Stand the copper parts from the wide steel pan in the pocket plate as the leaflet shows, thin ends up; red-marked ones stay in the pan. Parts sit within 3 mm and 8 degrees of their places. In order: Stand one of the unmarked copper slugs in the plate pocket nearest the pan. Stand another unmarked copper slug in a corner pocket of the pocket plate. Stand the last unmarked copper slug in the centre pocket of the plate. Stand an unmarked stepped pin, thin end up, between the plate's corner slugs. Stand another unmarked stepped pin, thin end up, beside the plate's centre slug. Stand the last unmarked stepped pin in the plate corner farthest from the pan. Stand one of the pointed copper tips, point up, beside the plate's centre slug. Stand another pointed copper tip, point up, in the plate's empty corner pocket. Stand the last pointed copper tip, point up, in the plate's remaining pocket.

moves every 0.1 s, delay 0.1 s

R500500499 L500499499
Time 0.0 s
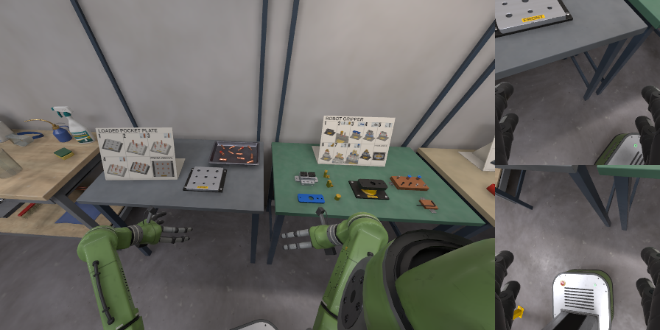C543 R548665323458586529590536524126t518426647i518574647m482574647r482426647e536642245 L426664338542571557585491449126t518574647i518426647m482426647r482574647e440643240

R505499507
R513499519e512495518 Le500501500
R519499527e516492525 Le500502500
R521500530
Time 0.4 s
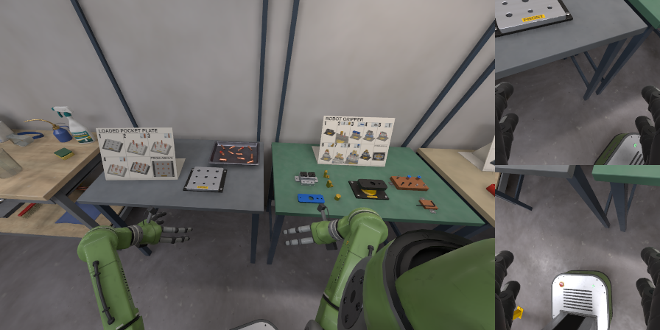C543 R552665328458586529590536524126t518426647i518574647m482574647r482426647e539641249 L426665338542570557585491449126t518574647i518426647m482426647r482574647e440643240

R521500530
R520499529
R515499521
R508499510
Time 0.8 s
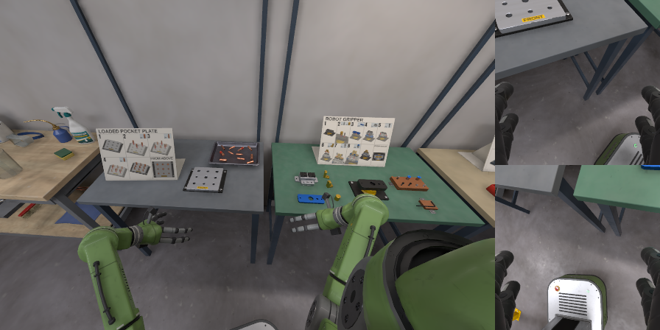C543 R560666340458586529590536524126t518426647i518574647m482574647r482426647e546640261 L426665338542571557585490449126t518574647i518426647m482426647r482574647e440644240

hold
hold
hold
hold
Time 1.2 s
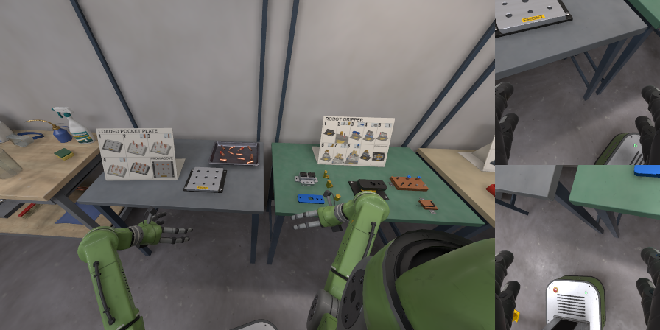C543 R561666342458586529590536524126t518426647i518574647m482574647r482426647e548640263 L426665338542571557585491449126t518574647i518426647m482426647r482574647e440644240

R500499499
hold
R500499498
hold
hold
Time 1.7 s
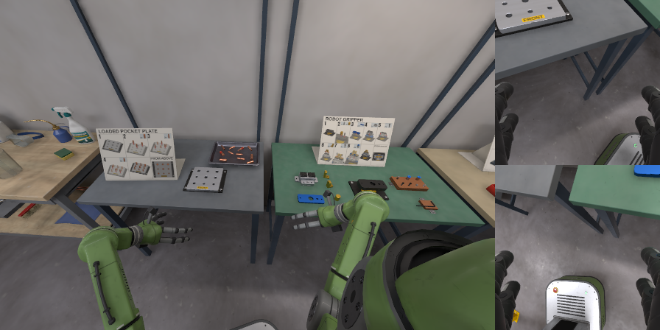C543 R561666341458586529590536524126t518426647i518574647m482574647r482426647e548640263 L426665338542571557585490449126t518574647i518426647m482426647r482574647e440644240

hold
R490501501501497497500t500503500i500497500m500497500r500503500 L509501495501502502500t500497500i500504500m500504500r500496500
R480502503501493492500t500509500i500491500m500491500r500509500 L518502491503505505500t500491500i500509500m500509500r500491500
R474503504502486484500t500512500i500488500m500488500r500512500 L526503488507512511500t500488500i500512500m500512500r500488500
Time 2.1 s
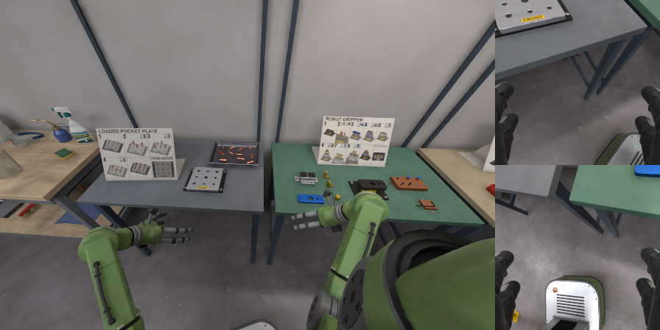C543 R559666342459586529590534525126t518427647i518573647m482573647r482427647e547640263 L427665337542571557585492448126t518573647i518427647m482427647r482573647e440644239

R473502505502479477500t500510500i500489500m500489500r500511500 L528503488511519517500t500490500i500511500m500511500r500489500
R474501505501474474500t500507500i500489500m500489500r500511500 L525503490513524521500t500493500i500511500m500511500r500489500
R475500506499473474500t500505500i500489500m500489500r500511500 L521502492513525523500t500494500i500511500m500511500r500489500
R474500507497472474500t500505500i500489500m500489500r500511500 L519501494513525523500t500495500i500511500m500511500r500489500
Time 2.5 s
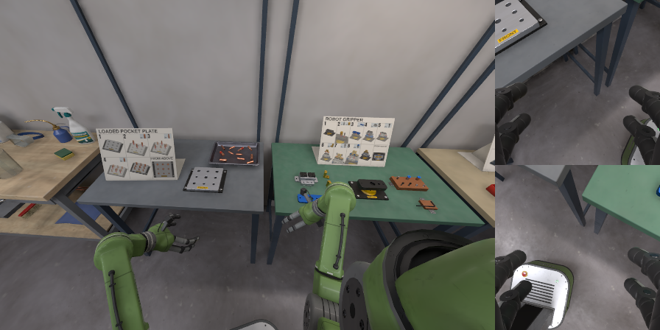C543 R549667344479595522586508550102t518440647i518559647m482559647r482441647e544642264 L438667333540572557569517430102t518560647i518441647m482441647r482559647e445646232

R474499508495472475500t500506500i500489500m500489500r500511500 L519500494512525522500t500494500i500511500m500511500r500489500
R473499508492472476500t500507500i500489500m500489500r500511500 L520500494512526522500t500493500i500511500m500511500r500489500
R473500508490473477500t500508500i500489500m500489500r500511500 L520499494512526522500t500492500i500511500m500511500r500489500
R472500508488473478500t500509500i500489500m500489500r500511500 L521499493511526522500t500491500i500512500m500512500r500488500
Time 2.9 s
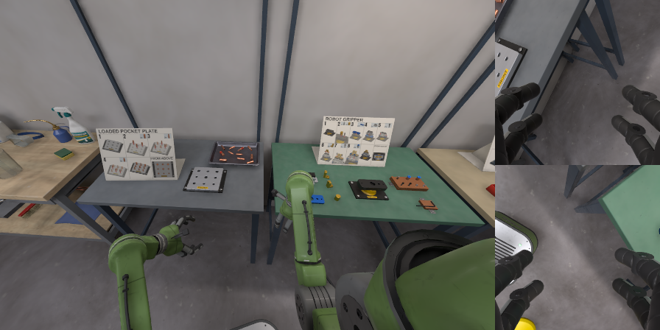C543 R540668347508599512558486580081t518448647i518545647m482545647r482455647e541640271 L446667331536574556530548418081t518552647i518455647m482455647r482545647e448647227

R472500508486473479500t500509500i500488500m500488500r500512500 L522498494511526522500t500491500i500512500m500512500r500488500
R470500508485475481500t500509500i500488500m500488500r500512500 L523498494511526522500t500491500i500512500m500512500r500488500
R469501507485478484500t500509500i500487500m500487500r500513500 L523498494511526522500t500491500i500512500m500512500r500488500
R474502505490485490500t500512500i500493500m500493500r500507500 L524499493510527522500t500488500i500506500m500506500r500494500
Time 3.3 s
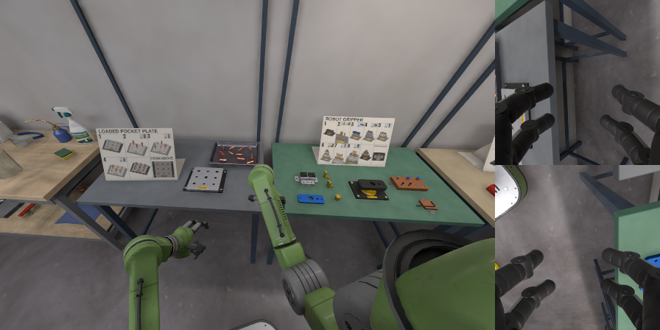C543 R529668351535594501520491598056t518459647i518531647m482531647r482469647e533631281 L455667328533576556482563424056t518541647i518469647m482469647r482531647e448648223

R482502503495493496500t500512499i500494499m500494499r500506499 L525499493510527522500t500488500i500506500m500506500r500494500
R491502500t500513499i500496499m500496499r500504499 L526498492510527522500t500487500
R497500499500500500500t500503499i500493498m500493498r500507498 L527498492509527522500t500496499i500508498m500508498r500492498
Rt500511496i500480493m500480493r500520493 L527499492509527522500t500488496i500520493m500520493r500480493
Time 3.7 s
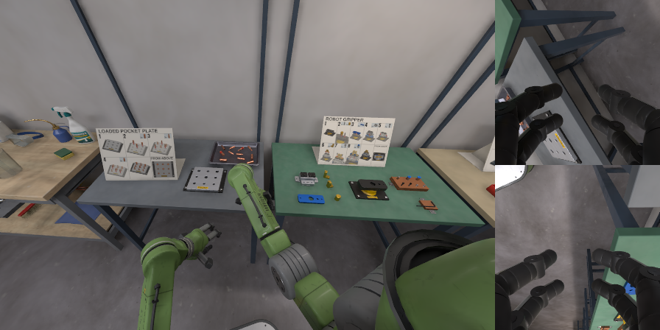C543 R521668352544590497506501600033t518474646i518522646m482522646r482478646e527625286 L465666326529578555437559450033t518526647i518477647m482477647r482523647e447648220

Rt500503501i500500501m500500501r500500501 L527499492509528522500t500496499i500503499m500503499r500497499
R501500499t500507499i500493498m500493498r500507498 L527500491508528521500t500499501i500494502m500494502r500506502
Rt500515495i500484493m500484493r500516493 L527501490507528521500
Rt500499501i500506502m500506502r500494502 L529501489507528522500
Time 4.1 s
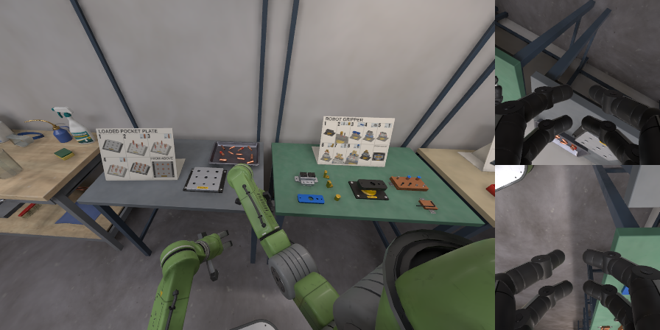C543 R521668353544590497506500600017t518480646i518514645m482514645r482486645e527626286 L475666323526580554409538487019t518520646i518485645m482485645r482515645e445648220

Ri500512504m500512504r500488504e501481498 L530501488507527521500e497506508
L533502487506524518500e498506509
L533503486505520515500e499503508
L527503488503513509500e499500506
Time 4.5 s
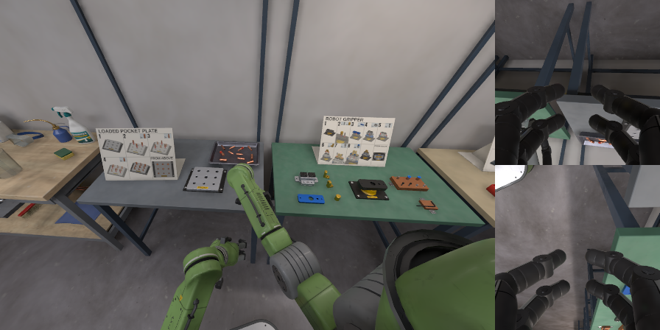C543 R521668352544590497506500600021t518480646i518518646m482518646r482482646e527621286 L488667318522582554404509526026t518521647i518479647m482479647r482521647e444650222

L518502491501506504500e500500505
L509501495e500500503
Le500500502
hold
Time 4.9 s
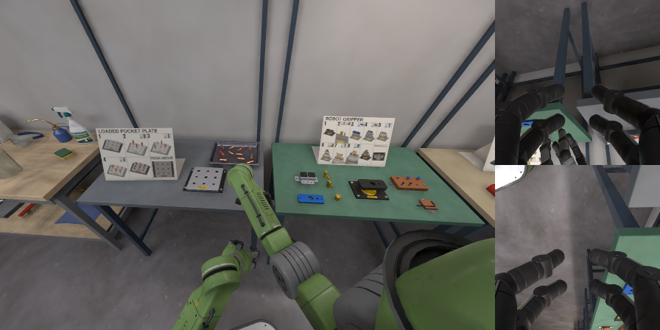C543 R521668352544590497506500600024t518480647i518520646m482520646r482480646e527621286 L496668314521582553407499537027t518521647i518479647m482479647r482521647e443650224

hold
hold
hold
L500499498
hold
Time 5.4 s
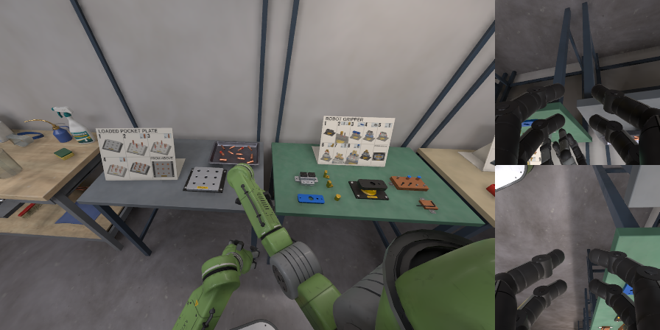C543 R521668352544590497506500600024t518480647i518520646m482520646r482480646e527621286 L496668314521582553407500537027t518521647i518479647m482479647r482521647e443650224

R500499499
hold
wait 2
B504502500
B510505499
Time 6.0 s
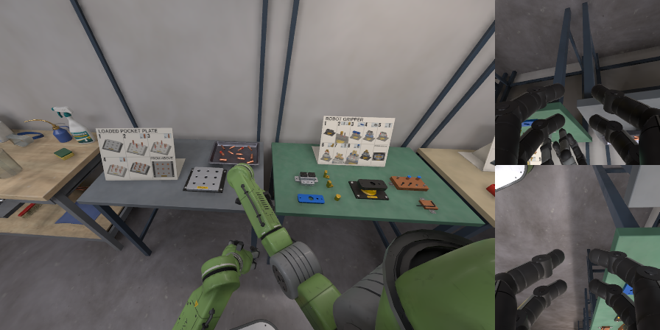C543 R521668352544590497506500600024t518480647i518520646m482520646r482480646e527621286 L496668314521582553407500537027t518521647i518479647m482479647r482521647e443650224

B517509498
B525512497
B532516497
B538519496
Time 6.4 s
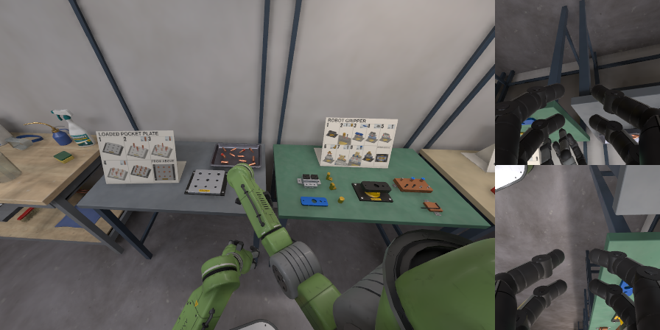C543 R520668353544590497506500600024t518480647i518520646m482520646r482480646e527621286 L496668315521582553407500537027t518521647i518479647m482479647r482521647e443650224

B544522496
B549524495
B554526495
B557528494
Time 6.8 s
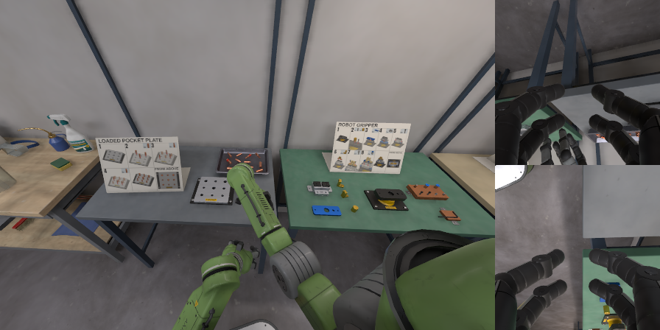C543 R520668353544590497506500600024t518480647i518520646m482520646r482480646e528621284 L496668314521582553407500537027t518521647i518479647m482479647r482521647e445650222

B560529494
B561530494
B563531494
B563531494
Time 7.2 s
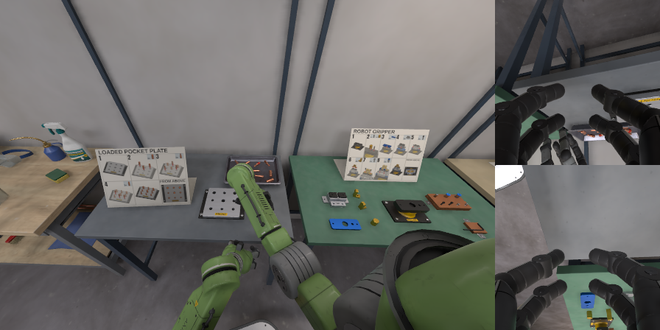C543 R521668353544590497506500600024t518480647i518520646m482520646r482480646e529621283 L496668314521582553407500537027t518521647i518479647m482479647r482521647e446650221

B562530494
B560529494
B557528494
B553527494
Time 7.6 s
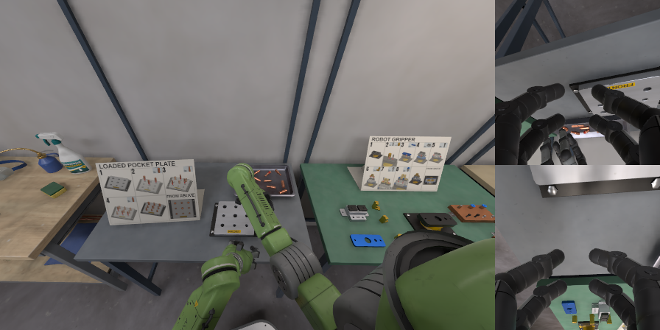C543 R521668352544590497506500600024t518480647i518520646m482520646r482480646e529621283 L496668314521582553407500537027t518521647i518479647m482479647r482521647e446650221

B549525495
B545522496
B539519496
B533516496
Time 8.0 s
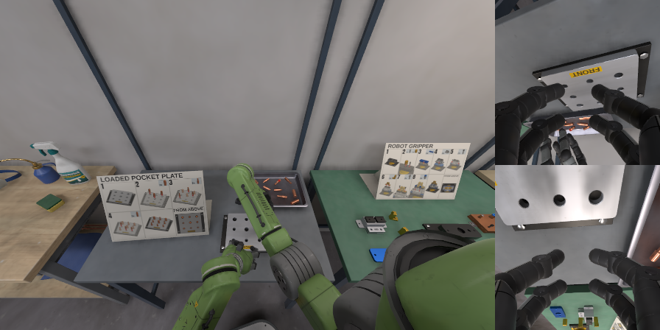C543 R521668352544590497506500600024t518480647i518520646m482520646r482480646e529621283 L496668314521582553407500537027t518521647i518479647m482479647r482521647e445650221

B526513497
B519509499
B511505499
L502499498 B505502500
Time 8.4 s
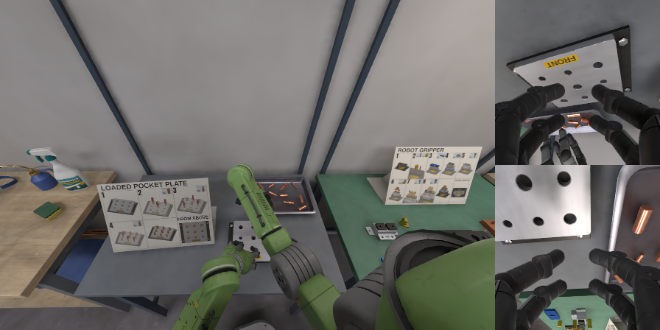C543 R521668352545589497506500600024t518480647i518520646m482520646r482480646e528620284 L497668313521582553407500537027t518521647i518479647m482479647r482521647e444650222

B509501500
B521501500
B535501500
B544502500
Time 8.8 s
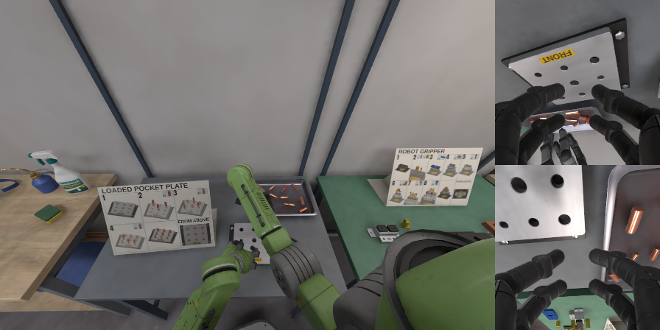C542 R520667354544590498506499600024t518480647i518520646m482520646r482480646e526621288 L495667316521582554407499537027t518521647i518479647m482479647r482521647e442650226

B548502500
B547502500
B540501500
B529501500
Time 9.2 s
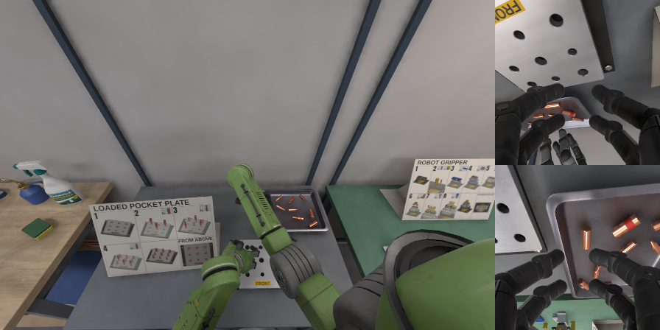C543 R521669351545589496506501600024t518480647i518520646m482520646r482480646e528620281 L496668313521582553407500537027t518521647i518479647m482479647r482521647e445650219

B515500500
hold
hold
hold
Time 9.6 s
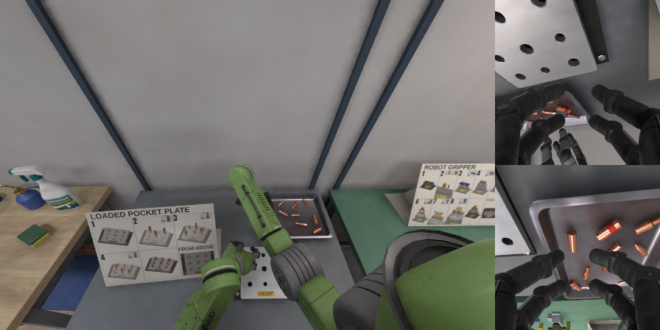C543 R521668351544590497506500600024t518480647i518520646m482520646r482480646e527620284 L496668313521582553407500537027t518521647i518479647m482479647r482521647e443650223

hold
hold
hold
hold
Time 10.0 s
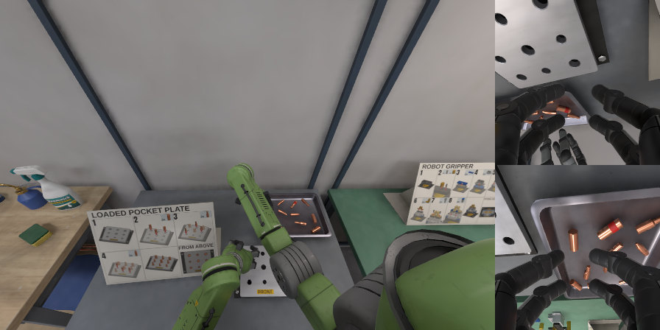C543 R521668353544590497506500600024t518480647i518520646m482520646r482480646e527621286 L496668314521582553407500537027t518521647i518479647m482479647r482521647e443650224

hold
hold
hold
R506503498
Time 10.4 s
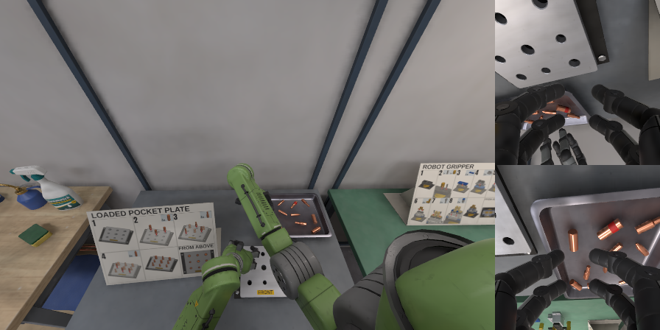C543 R521668352544590497506500600024t518480647i518520646m482520646r482480646e527621286 L496668314521582553407500537027t518521647i518479647m482479647r482521647e443650224

R513508498e507504494
R524516495e512509489
R531522493
R529527493
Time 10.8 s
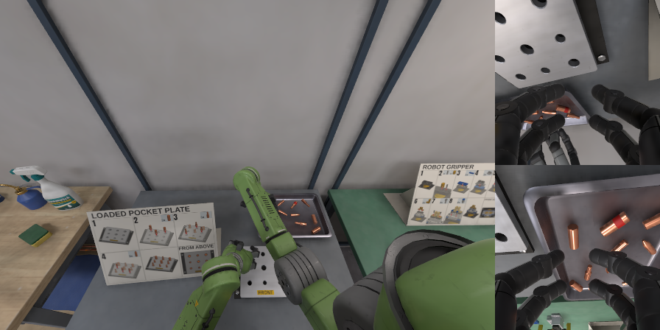C543 R528673351544590497506500600024t518480647i518520646m482520646r482480646e530622283 L496668314521582553407500537027t518521647i518479647m482479647r482521647e443650224

R520526495
R509522497
R502515499501500500500
R499507499
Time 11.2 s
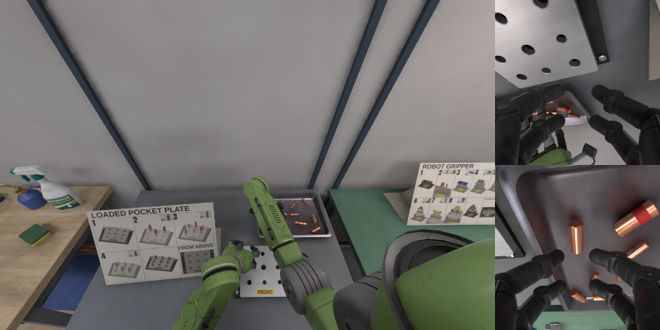C543 R534683350544590497506501600024t518479647i518520646m482520646r482480646e533629280 L496668314521582553407500537027t518521647i518479647m482479647r482521647e443650224

hold
hold
hold
hold
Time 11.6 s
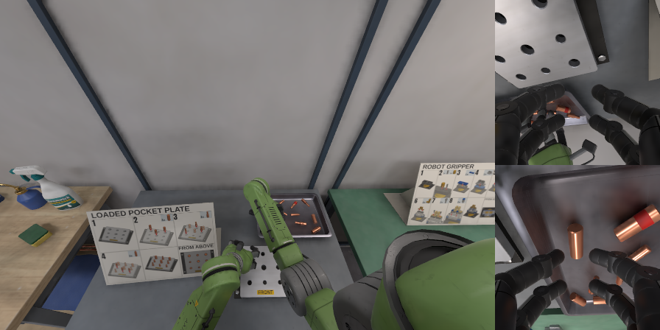C543 R534684350544590497506500600024t518479647i518520646m482520646r482480646e533630279 L496668314521582553407500537027t518521647i518479647m482479647r482521647e443650224

R502501500
R505503500
R507506499
R508507499
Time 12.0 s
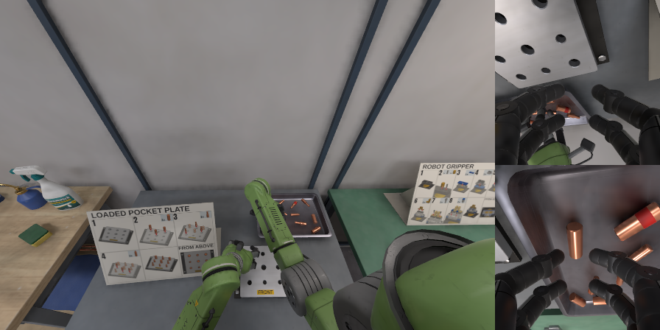C543 R536685350544590497506500600024t518480647i518520646m482520646r482480646e534630279 L496668314521582553407500537027t518521647i518479647m482479647r482521647e443650224

R507509499500499500500
R503510499
R501510499
R500508499t500503500i500498500m500498500r500502500
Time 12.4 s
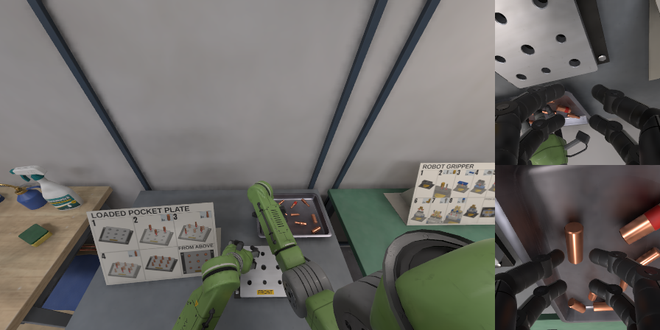C543 R538689350544590498506500600024t518479647i518520646m482520646r482480646e534632278 L496668314521582553407500537027t518521647i518479647m482479647r482521647e443650224

R500505499t500505500i500496500m500496500r500504500
R499503499t500505500i500495500m500495500r500505500
Rt500505500i500496500m500495500r500505500
Rt500506500i500495500m500495500r500505500
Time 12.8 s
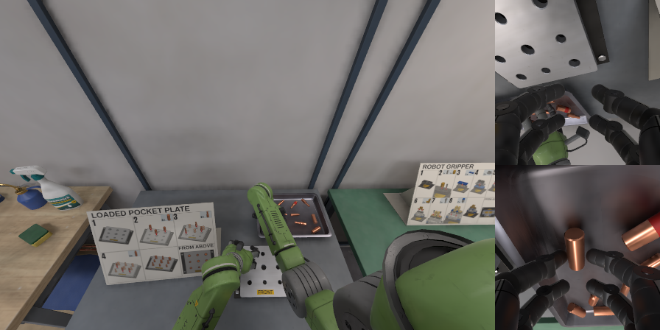C543 R538691350544590498505500600017t518483647i518516646m482516646r482484646e534632279 L496668314521582553407500537027t518521647i518479647m482479647r482521647e443650224

Rt500501499i500495500m500495500r500505500
Ri500501500m500495500r500505500
Rt501500499i500501500m500495500r500505500
Rm500495500r500505500
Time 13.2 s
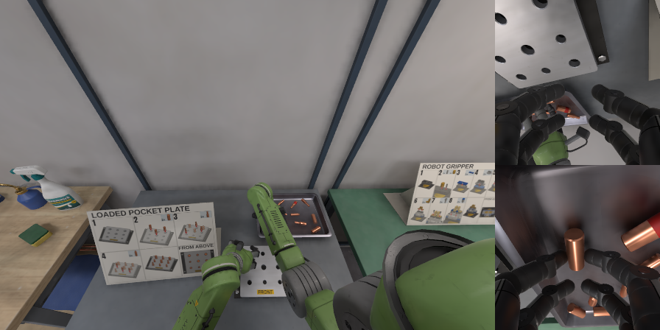C543 R538691350544590498505500600015t518483647i518514646m482510647r482490647e534632279 L496668314521582553407500537027t518521647i518479647m482479647r482521647e443650224

Rt501500500m500495500r500505500
Rt500503499i500496499m500496498r500504498
Rt500510496i500485494m500486493r500514493
Rt500518492i500475488m500477486r500523486
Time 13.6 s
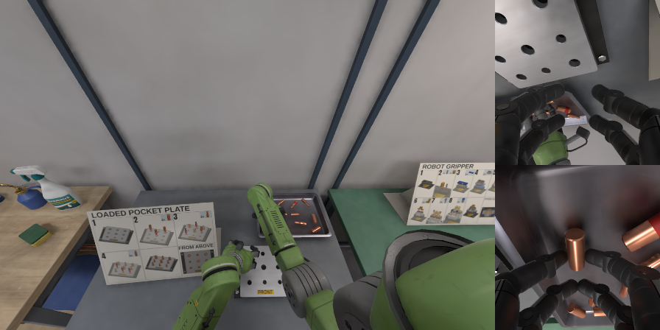C543 R538691350544590498505500600014t518484646i518515646m482507646r482494646e534632279 L496668315521582553407500537027t518521647i518479647m482479647r482521647e443650224

Rt500520491i500472486m500474484r500526484 L500499500
R500497499 L501498504
R501493499 L503496510
R501484499t500516493i500477489m500479488r500522488 L506492521500501499500
